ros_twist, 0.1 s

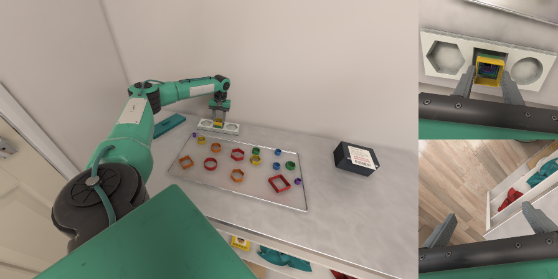R 430 -444 265, 0 0 -100, 0 100 0, 110. L 650 579 59, 0 0 -100, -55 84 0, 43. Base. Head 48 41. Camera 111 63 553, 51 56 -65, 74 -67 0

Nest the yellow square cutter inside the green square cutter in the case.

right_twist: {linear: {x: 0.000, y: 0.000, z: 0.000}, angular: {x: 0.00, y: 0.00, z: 0.00}}
right_gripper: {position: 0.110}
left_twist: {linear: {x: -0.001, y: 0.002, z: -0.023}, angular: {x: 0.00, y: 0.00, z: 0.00}}
left_gripper: {position: 0.040}
cmd_vel: {linear: {x: 0.000, y: 0.000}, angular: {z: 0.00}}
head: {pan: 0.00, tilt: 0.00}
